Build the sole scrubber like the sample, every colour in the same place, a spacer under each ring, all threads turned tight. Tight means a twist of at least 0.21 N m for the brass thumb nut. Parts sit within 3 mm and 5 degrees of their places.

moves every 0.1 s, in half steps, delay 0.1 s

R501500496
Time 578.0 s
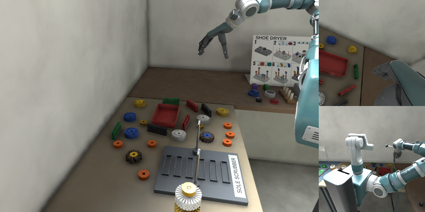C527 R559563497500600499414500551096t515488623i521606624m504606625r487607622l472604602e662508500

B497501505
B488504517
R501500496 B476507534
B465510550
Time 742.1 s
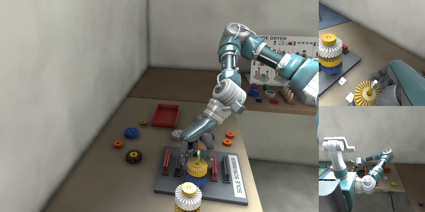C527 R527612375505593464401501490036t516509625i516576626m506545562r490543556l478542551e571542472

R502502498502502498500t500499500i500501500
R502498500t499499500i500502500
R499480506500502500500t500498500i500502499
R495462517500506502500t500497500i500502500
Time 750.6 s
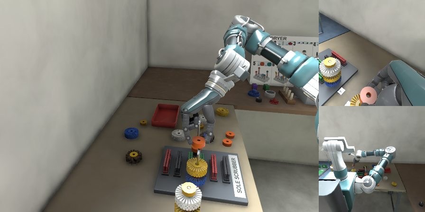C527 R526591376505592462400501490019t515520625i515563626m506545566r490541559l478541553e577535474

R503512494
R502514498
R502516498
R500520498
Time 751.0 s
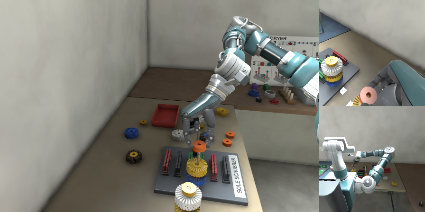C527 R527594375505592462400501490019t515520625i515563626m506545566r490541559l478541553e576537474

R500528498e494506497
R502536498
R502538498
R500540498
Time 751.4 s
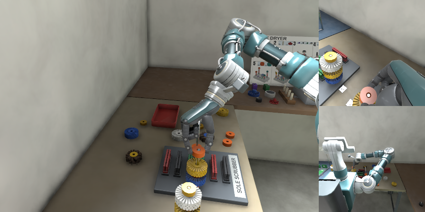C527 R527599375505592462401501490019t516520625i515563626m506545566r490541559l478541553e575538474

R500534498
R500524498
R503516496
R503512496
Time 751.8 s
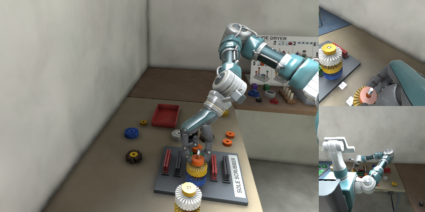C527 R527606375505592462401501490019t515519625i515563626m506545566r490541559l478541553e573543474

R500508498
hold
R502502498
hold
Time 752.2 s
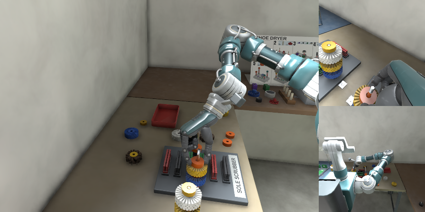C527 R527607375505592462401501490019t516519625i515563626m506545566r490541559l478541553e572543474

Rt500507499i501494499
Rt500502500i500498500
Rt500499500i500501500
R500500498500502498500t500499500
R500496500t500498500i500502500
R499480508t500498500i499503500
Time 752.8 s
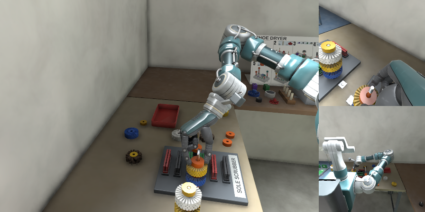C527 R527607375505592462400502491022t515517625i515565626m506545566r490541559l478541553e573543474

R496462522502504502500t500495499i500507499m500500501r500500501l500500501e525476517
R479462547502514502500t500492499i500514499m500498504r500499504l500499503e534478524
R463476569500526500500t500489499i500517499m500499504r500499504l500499504e535490531
R451498581500532500500t500486500i500518500m500500506r500499504l500499504e529504532
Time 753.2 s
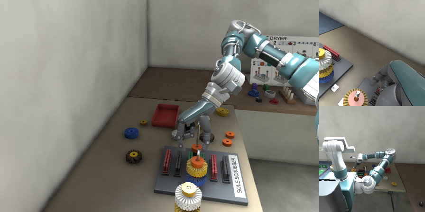C527 R523600382502593462400501498033t515511624i515576625m506543568r490540561l478540555e577540477

R449514582502534500500t500485500i500517500l501499503e522512526
R447526580502534500500t500491500i500511500m500500503r500500502l500500502e515518521
R445528578500534502500t500498500m500500502r500500502l500500501e509518516
R445530578502534502500t500502500l500500501
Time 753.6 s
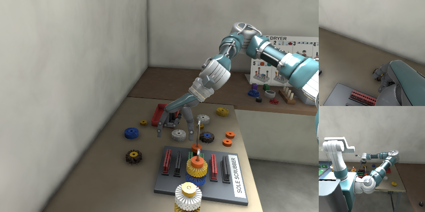C527 R510604402491592463403501525058t515496624i515595625m506544574r490540565l478539559e582543483

R445530578502534500500
R445530578502536500500
R447530578502536502500
R448528576502534502500e494514499
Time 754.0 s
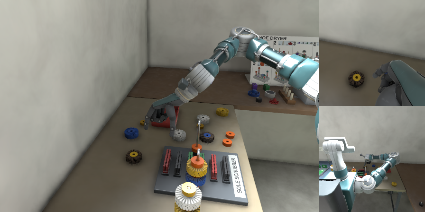C527 R498610419482593467413501549056t515498624i515595625m506544574r490540566l478539560e582548485

R445528578500534500500e489512494
R446528576500534500500e485514491
R446530576502534500500e482514489
R448530574502532502500
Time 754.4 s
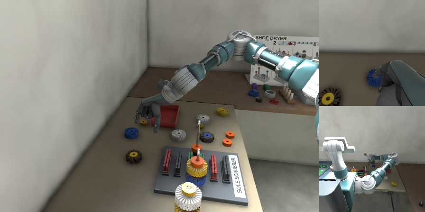C527 R485616436475593473428501569056t515498624i515595625m506544574r490540566l478539560e579550483

R449526570502530502500
R459522560502524500500
R470516543502516500500
R486508522
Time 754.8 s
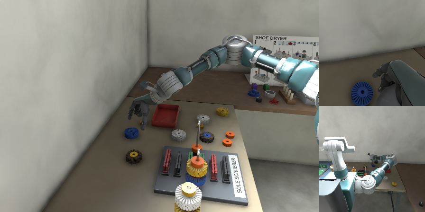C527 R477621449471593478440500580056t515498624i515595625m506544574r490540566l478539560e576554481

R497504506
hold
hold
R496514491t500505500i500495500
R488528486500500502500
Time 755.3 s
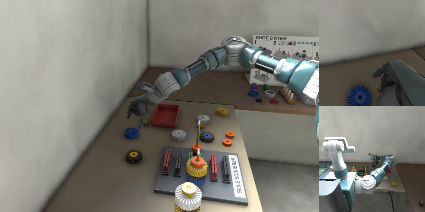C527 R475622450470593479441500581056t515498624i515595625m506544574r490540566l478539560e574555480

R486536485t500505500i500495500e479514482
R492538488t500504500i500495500e484510485
R497534493t500505500i500495500e488514490
R501530496i500495500
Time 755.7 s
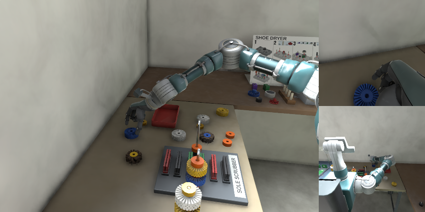C527 R473629448469593478441499581046t515505624i515588625m506544574r490540566l478539560e571558477

R500520498t500504500i500495500
R500510498t500504500i500495500
R500504498t500504500i500495500
Rt500504500i500495500
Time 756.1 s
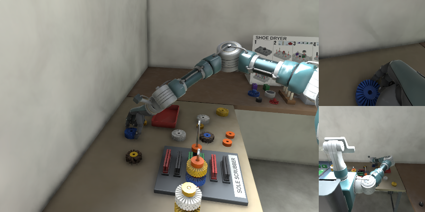C527 R472633448469593478441499581038t515510624i515582625m506544574r490540566l478539560e571560477

Rt500504500i500495500
Rt500501500i500498500
Rt500506500i501494500m500500498r500501499l501500499
Rt500511499i501489499m500500497r500500497l501500497
R505498497t500513499i501488499m500500497
R518482493500492500500t501515498i501486498m500500497r500500497l501500497
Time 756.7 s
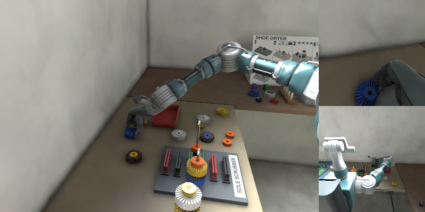C527 R472633448469593478441499581034t515512625i515578626m506544573r490540565l479539558e571560477

R533462488500480500500m500500497r500500497
R546444482500472500500m500500497l500500498
R553438477500466500500m500500497r500500497l500500498e552464540
R559436474500464500500
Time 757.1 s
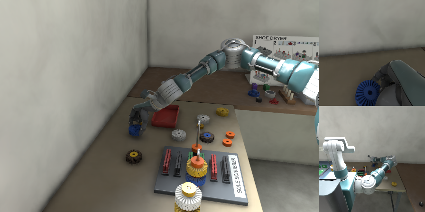C527 R480624445473593474430499571033t515512624i515578626m506544568r491540561l479539555e579554484

R564440473500464500500m500500497r499501497l500501498
R566444473498464498500
R566446471498464498500m500500497l500501498
R568448470500464500500e556484528
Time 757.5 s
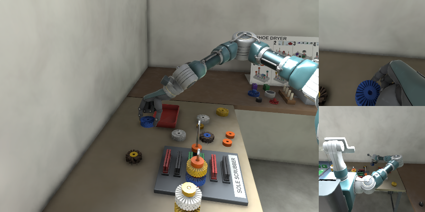C527 R491613441480593468415500553033t515512624i515578626m506544565r490540558l479540553e589551491

R571454468500464500500m500501498r500501499l500501499e556486526
R575458469500464498500e555492524
R575460469500464498500e553500524
R575462467500464500500r500502499e551504521
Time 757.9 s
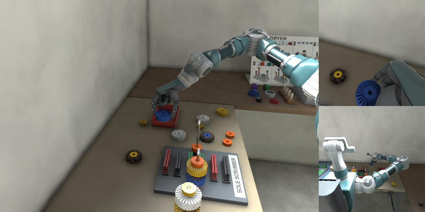C527 R509601434490593464404500526034t515513624i515578626m506545563r490541557l478541551e603548497

R575464467498464500500e549506519
R575462467498464500500
R573462468500466498500
R564470473500474498500
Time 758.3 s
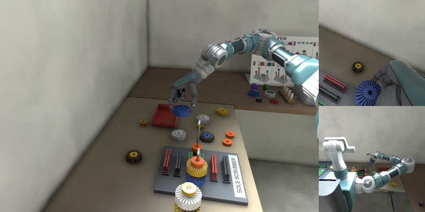C527 R523594428498592462400499504034t515513624i515578626m506545563r490543556l478541551e611549500

R549478478500484498500
R527488487500492500500
hold
hold
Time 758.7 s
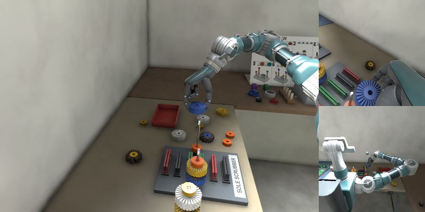C527 R533589424504593463400500490034t515513624i515578626m506545563r490543556l478541551e616551502

R500502498
R503502494
R504502476
R505502458
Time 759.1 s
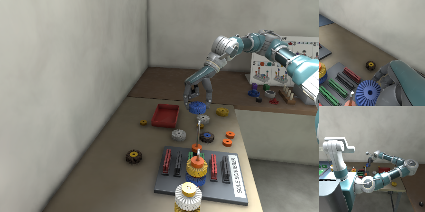C527 R533589423504593462400500490034t515513624i515578626m506545563r490543556l478541551e615550502

R506506454502500502500e478478488
R507508463
R504510476
R502512486
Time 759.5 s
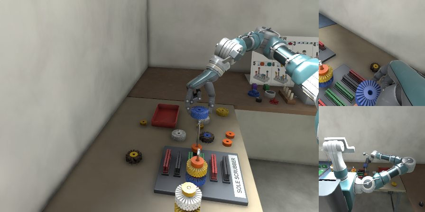C527 R534590416503593463401499490034t515513624i515578626m506545563r490543556l478541551e611547500

R501512494
R503512496
R502516498
R502522498
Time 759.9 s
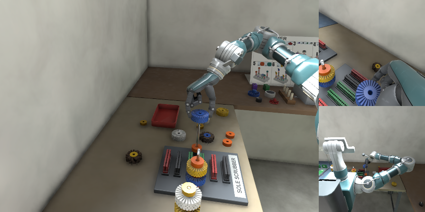C527 R534593414503593463401499490034t515513624i515578626m506545563r490543556l478541551e610547499

R502528498
R502536498
R502552498
R501566496
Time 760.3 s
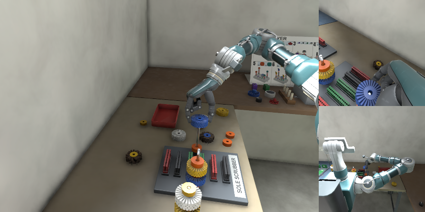C527 R534598414503593463401499490034t515513624i515578626m506545563r490543556l478541551e609549500

R500574498e491518503
R502574498
R502560498
R502544498
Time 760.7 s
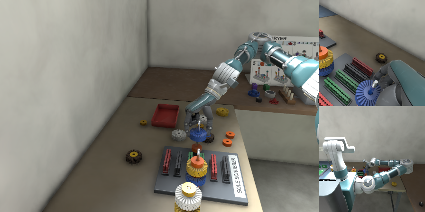C527 R534612414503593463401499490034t515512624i515578625m506545563r490543556l478541551e607554500

R502528498
R502518498
R501512496502500500500
R500510498
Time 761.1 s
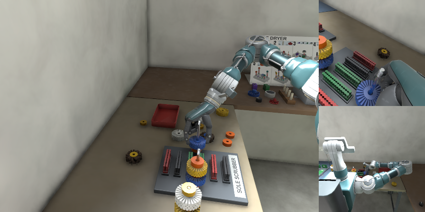C527 R535619414503593463401499490034t515512624i515578625m506545563r490543556l478541551e605557500

R500506498
hold
hold
R502500498500502500500t500507499i501493499
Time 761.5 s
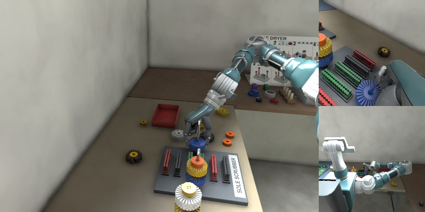C527 R534620414503593463401499490034t515512624i515578625m506545563r490543556l478541551e605557500

Rt500501500i500499500
R502500498500502500500t500499500i500501500
R500496498t500499500i500502500
R501476506500498500500t500498500i500502500
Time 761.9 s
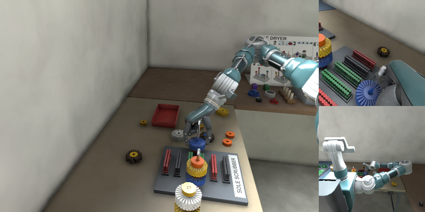C527 R534620414503593463400499491036t515511624i515580626m506545563r490543556l478541551e605557500

R503454519500496500500t500497500i500502500
R512436535500492500500t500495500i500506500m500499504r500499504l500499502
R526434549500488500500t500497500m500499506l501498505
R548458561500486500500t500499500m500500507r500498507
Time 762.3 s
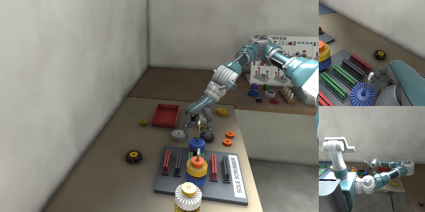C527 R536610420504593463401499487042t515507624i515585626m506544565r490542558l478541553e616556503

R565490567500486500500m500500506
R576518564500486500500m500500505r500500503l500500502
R579534559500486498500r500500502l500500502
R579544557500486498500m500500502r500500502
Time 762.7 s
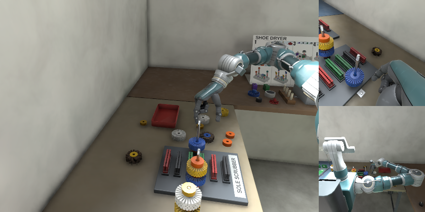C527 R547607433507593463402499479043t515507624i515587625m506544572r490541563l479539557e634565506

R577546556500486500500l500500502e605568478
R576546554500486500500r500499501e605566472
R572542551500486498500e591558468
R559536543502490498500e573544468
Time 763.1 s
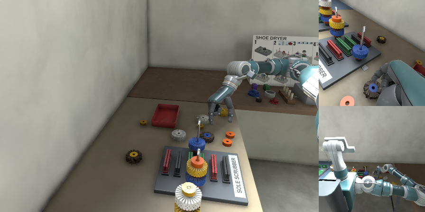C527 R564616445510593464405499470043t515507624i515587625m506544574r490541566l478539559e657579502

R543526530502494500500
R523516516500496500500
hold
hold
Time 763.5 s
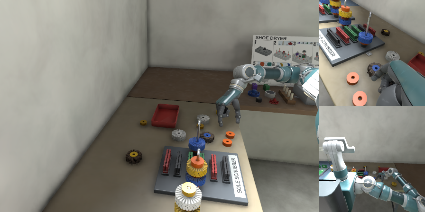C527 R574622452512593464406499465043t515507624i515587625m506544574r490540566l478539559e669586496

hold
hold
hold
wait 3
R502514490502500498500t500505500i500496500
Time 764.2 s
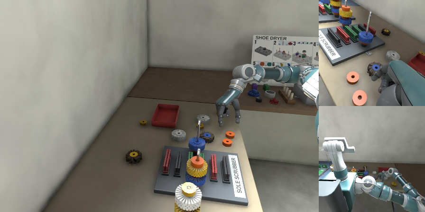C527 R573622452513593465406499465043t515507624i515587625m506544574r490540566l478539559e669586497

R505528483
R507536481t500505500i500496500
R507538485t500504500i500495500
R504536491t500504500i500495500
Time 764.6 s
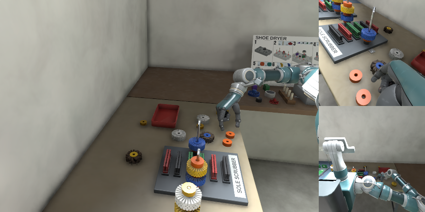C527 R574626450514593465406500465037t515511624i515583625m506544574r490540566l478539559e669585497

R501530494t500504500i500495500
R500520498t500503500i500495500
R500512498t500503500i500495500e500488502
Rt500504500i500494500
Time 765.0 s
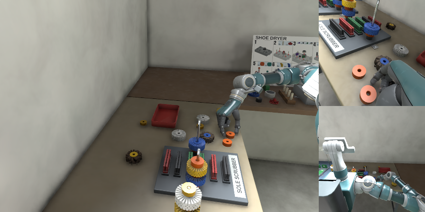C527 R575633449513593465406500465028t515516624i515576626m506544574r490540566l478539559e669583497

Rt500504500i500494500
Rt500504500i500494500
Rt500504500i500494500
Rt500504500i500494500
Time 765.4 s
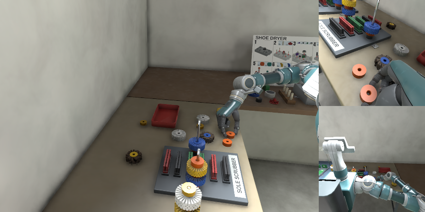C527 R575633449513593465406500465021t515521624i515569626m506544574r490540566l478539559e669583497

Rt500499500i500498500
Rt500505499i501494498
Rt501510498i502490497m500500497r500500497l501500498
R498498498t501514497i502488496
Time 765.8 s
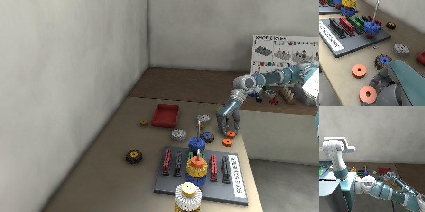C527 R575633449513593465406500465019t515520624i515566626m506544574r490540566l478539559e669583497

R489478492500504500500m500500497r500500497l501501497
R480454484500506500500t501514498i501488497m500500497r500500497
R470430476500508500500m500500497r500500497l500500498
R460416473500510500500m500500497r500500497l500500498
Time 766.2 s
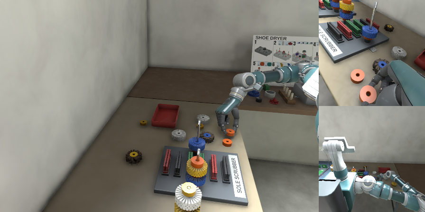C527 R573628447513593465406500467018t515522624i516566625m507544570r490540562l479540556e667582498

R451412467500512500500
R446416462500512500500t500512497m500500497r500501497l500501498
R439424457500512500500
R433430454500512500500m500500497l500501498
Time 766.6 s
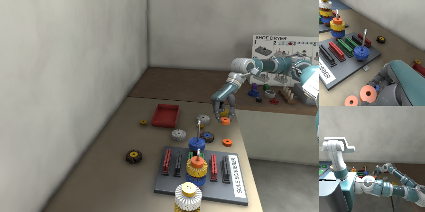C527 R561608440509593464403500475017t515523624i515566625m507544566r491540558l479541553e649572504

R428440450500512500500m500501497r499501499l500501498
R424448448500514500500
R422456445500514500500e396430490
R424462446500512502500r500501499
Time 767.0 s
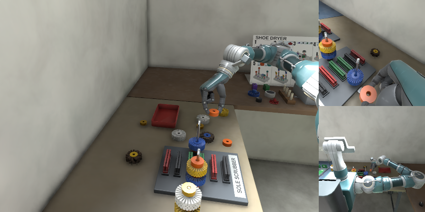C527 R547597431507593464401501483018t515522624i515566625m507545563r490541557l478542551e632563506

R437468456500508502500
R453478467500506502500
R477490482
R494498491
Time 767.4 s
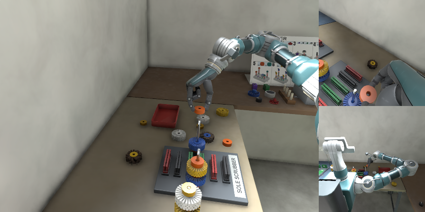C527 R533590421504593463401500490018t515522624i515566625m507545563r490542556l478542551e613551501

hold
hold
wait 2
R504500499
hold
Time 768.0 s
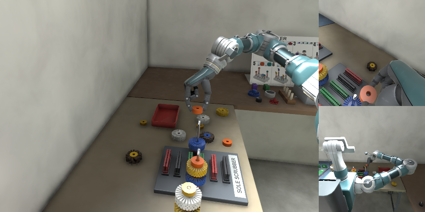C527 R532589421504593463400500490018t515522624i515566625m507545563r490542556l478542551e613551501

hold
R503502496
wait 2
R503502484500500498500
R505504470
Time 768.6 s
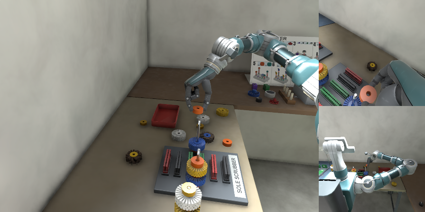C527 R533590420504593463400500490018t515522624i515566625m507545563r490542556l478542551e613550501

R506506467
R507510473498500498500
R505512483
R504514491
